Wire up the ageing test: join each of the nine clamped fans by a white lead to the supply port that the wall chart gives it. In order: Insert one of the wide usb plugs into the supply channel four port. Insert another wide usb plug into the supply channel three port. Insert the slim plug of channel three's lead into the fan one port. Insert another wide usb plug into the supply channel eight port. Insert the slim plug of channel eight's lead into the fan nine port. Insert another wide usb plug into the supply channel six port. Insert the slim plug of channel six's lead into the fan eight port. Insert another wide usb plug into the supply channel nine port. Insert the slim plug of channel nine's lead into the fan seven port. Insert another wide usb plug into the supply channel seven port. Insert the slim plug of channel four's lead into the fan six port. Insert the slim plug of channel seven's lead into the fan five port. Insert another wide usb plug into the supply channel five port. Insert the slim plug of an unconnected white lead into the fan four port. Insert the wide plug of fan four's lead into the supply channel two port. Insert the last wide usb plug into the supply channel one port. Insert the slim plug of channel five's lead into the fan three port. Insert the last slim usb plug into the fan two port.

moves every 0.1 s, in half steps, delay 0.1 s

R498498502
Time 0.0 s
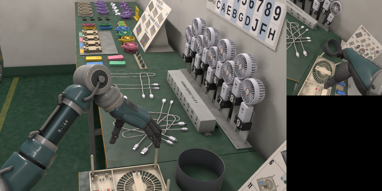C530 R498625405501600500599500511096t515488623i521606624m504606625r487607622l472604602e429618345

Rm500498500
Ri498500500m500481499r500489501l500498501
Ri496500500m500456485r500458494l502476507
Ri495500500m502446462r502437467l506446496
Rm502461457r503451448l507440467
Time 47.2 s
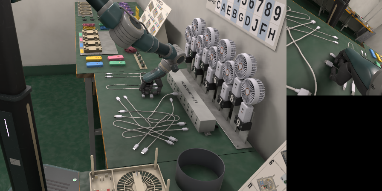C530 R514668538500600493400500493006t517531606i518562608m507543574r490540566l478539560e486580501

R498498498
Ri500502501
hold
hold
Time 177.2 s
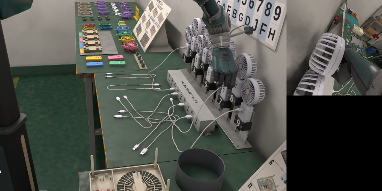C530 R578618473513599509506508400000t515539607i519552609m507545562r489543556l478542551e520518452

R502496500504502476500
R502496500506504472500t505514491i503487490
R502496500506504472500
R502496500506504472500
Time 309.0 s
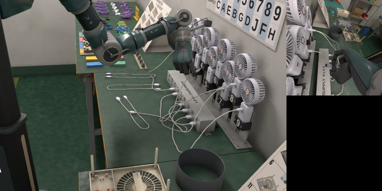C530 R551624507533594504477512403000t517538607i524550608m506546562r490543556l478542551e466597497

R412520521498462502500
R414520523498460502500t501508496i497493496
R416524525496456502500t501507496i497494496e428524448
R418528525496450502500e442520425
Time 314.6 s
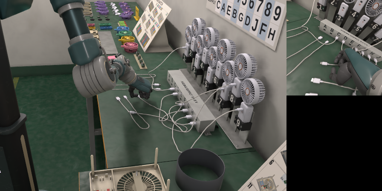C530 R501663525493597523596500529006t518532606i518562608m506543574r490540566l478539559e469590427

R498500500
hold
R500500500500498500500
R500500504500492500500
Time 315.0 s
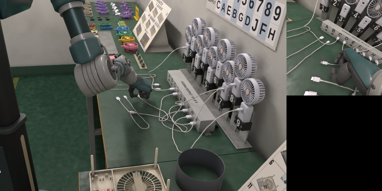C530 R501663525493597523595500531006t518532606i518562608m506543574r490540566l478539559e469589427

R497502508500488500500
R497502510500486500500
R497502510500484500500
R497502510500484500500
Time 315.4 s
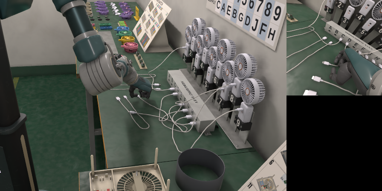C530 R501663527491597522592500539006t518532606i518562608m506543574r490540566l478539559e472588427

R497502510500484500500e532484505
R497502510500484500500e532484507
R499502510502484500500e528486506
R497502512502484500500e526488506
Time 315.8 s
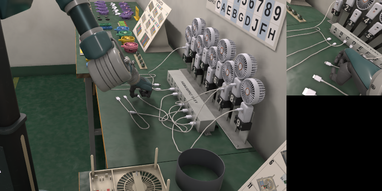C530 R501664529488597521586500550006t518532606i518562608m506543574r490540566l478539559e478585429

R497502510500486500500e525488508
R499504506500492500500
R504506502
R504508500
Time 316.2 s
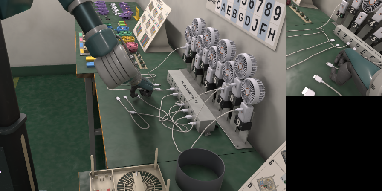C530 R501665530486597521582499557006t518532606i518562608m506543574r490540566l478539559e482583430

R504508500
R502508500
R502508500
R502506500
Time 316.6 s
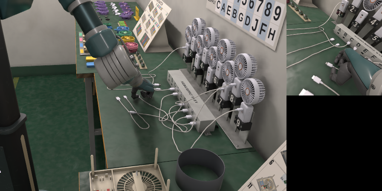C530 R502667530486597521582499557006t518532606i518562608m506543574r490540566l478539559e482584431

R502506500
R502506500
R502506500
R502506500
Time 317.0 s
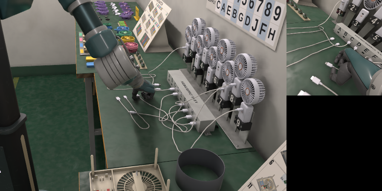C530 R503668531486597521582499557006t518531606i518562608m506543574r490540566l478539559e482584432

R498500500
hold
Rt500500501
hold
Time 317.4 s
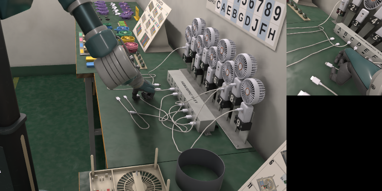C530 R503668531486597521582499557006t518531606i518562608m506543574r490540566l478539559e482584432

hold
R498500500
hold
R498504500
R498506500t499500500
R498506500
hold
Rt499500501
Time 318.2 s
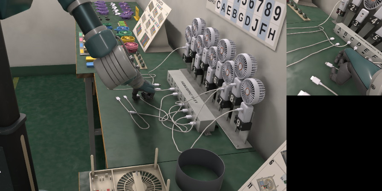C530 R503668531486597521582499557006t518532606i518562607m506543574r490540566l478539559e482585432

hold
Rt499504501i500497501
Rt500505501i500495501
Ri500495500
Ri501495500
Ri501495500
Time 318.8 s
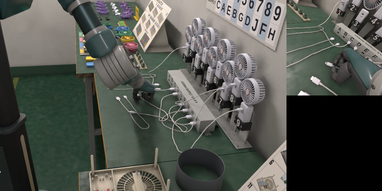C530 R503668531486597521582499557000t518536606i518558608m507543574r490540566l478539559e482585432

Ri501495500
Rt499502500i500495500
Rt499503500i500497500
Rt500500499i500498499
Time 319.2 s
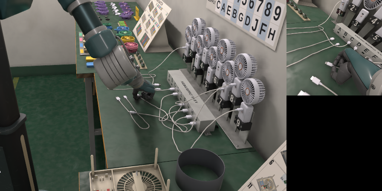C530 R503668531486597521582499557000t518537606i519553608m507543574r490540566l478539559e482585432

Rt500503498i501496497m500500499r500501498l500500499
R498504498m500500498
R496496498r500501498l501500498
R498486500t500504498i501495498m500500498r500500498
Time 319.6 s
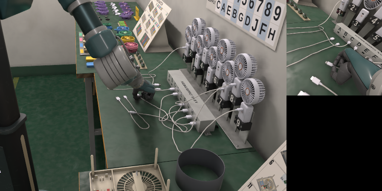C530 R503668531486597521582499557000t518537605i519552607m507543573r490541565l478539559e482585432

R498478502t501505498m500500498r500500498l500501498
R498476502i501494497m500500498r500500498l500501498
R498474500t501507497m500500497r500500497l500501498
R498476500500498500500i501493496m500500497l500501498
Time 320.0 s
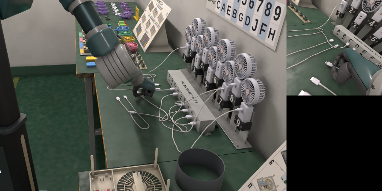C530 R503664531486597521582499557000t518537606i520551608m507543570r490541562l479540556e483583431

Rt501508496m500500497r500501498l500501498
R498496500t501509496i501492495r500501498
Rt501510495i500491494m500501498r500501498l500500498
hold
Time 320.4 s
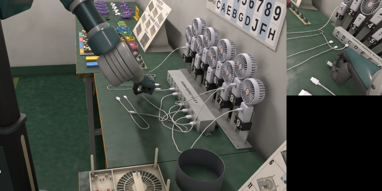C530 R503662530486597520582500558000t518537606i519551608m507543567r490541559l478541554e485581430

Rt501511494i502490493m500501498r500501498
hold
Rt501512494i502489493m500501498r499501498l500501499
R498496502
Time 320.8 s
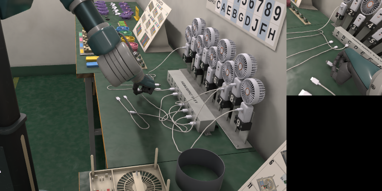C530 R503662530486597520582500558000t518538606i520551608m507545565r490542557l478541552e485581430

R498488502
R502476500498504502500
R512464495491522515500
R525458490484538529500
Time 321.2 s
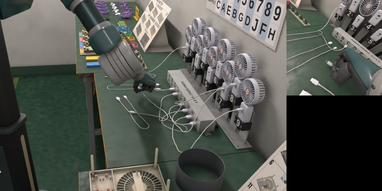C530 R503658530485597520583502555000t517538607i519552608m507545563r489543556l478542552e486580429

R533460487479550540500t502513492i503487491m500500499l501500499e546472524
R537466485480558544500t502516490i503485489e538478525
R540466479487564539500t503517489i504484488
R542462475491570531500
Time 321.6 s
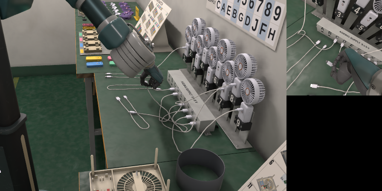C530 R509651528466593516593530524000t517538607i519551608m507545563r489543556l478542551e493575433

R543460471496572520500t503518488i504483487m500500501
R543458471499574508500t503519488
R541460471501572494500t503519487i504482486l500500501e479516490
R538460473502570480500t503520487e476518494
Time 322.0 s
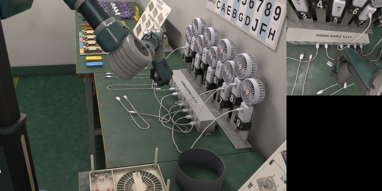C530 R520641522467587536584544468000t517538607i519552608m507545563r489543556l478542551e491577433

R532462477501564466500t503520486i504481485r500500501e476524504
R530464480496560457500t503521486i504480484e478530518
R536462481490560457500t504521485i505480483e491530535
R548456480489560461500e502524548
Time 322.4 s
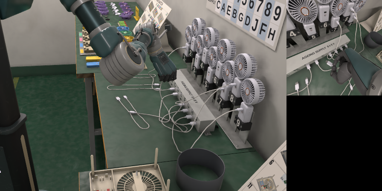C530 R529634517508591541568525431000t517538607i519552609m507545563r490543557l478542552e486582433

R560452479490554473500t504522484i505479482r500500499e514512549
R568450476491548485500
R570450474496540496500t503521485i505480483
R568454474498534504500t503517489i504483487m500500499r500501499l500500499
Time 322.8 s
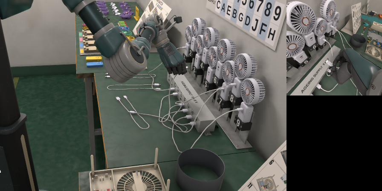C530 R544623511537589526540510409000t517538607i519551609m507545563r490543557l478542552e488585443

R562466477497530516500t502513492i503487491m500500498r500501498
R552482482494524526500t502512493i503488492e538478545
R531502491493512530500e537476535
R510514497494502528500m500500501l501500500e532474521
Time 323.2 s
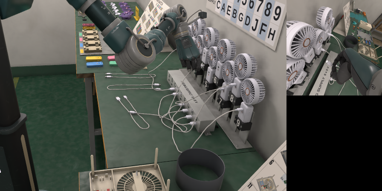C530 R555618507531594517521511403000t517538607i519551609m507545562r490543555l477542551e495583452

R500510500497498516500e519482510
R498500498e508490503
R496498498500500500500
hold
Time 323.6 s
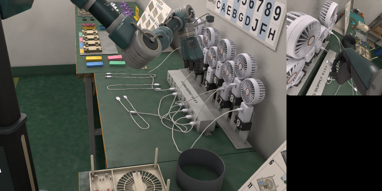C530 R557620507518597514519511402000t517538607i519551609m507545563r490543555l478542550e499579455

R502498500
R516498503496498504500t501510494i502490493r500500501
R532496505491498507500t501509495i502491494
R544494506489498509500
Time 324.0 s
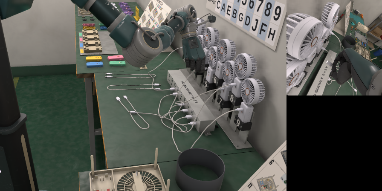C530 R559620507517598512519509402000t517538607i519551609m507545563r490543556l478542550e500578456

R546494506491496507500t501508495
R534494505496498504500t501508496i502492495
R518496502t501507496
R506498499
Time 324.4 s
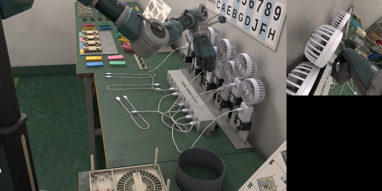C530 R568619508512599507520505402000t517538607i519551609m507545563r490543556l478542551e505574464

R502498498i502493495
R502498500
R502498500
R502498500
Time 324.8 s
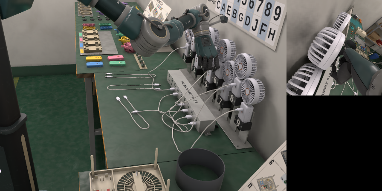C530 R569619508512599507520505402000t517538607i523551608m507545563r490543556l478542551e505573465

R502498500i497494496
hold
R500496500
R500494500
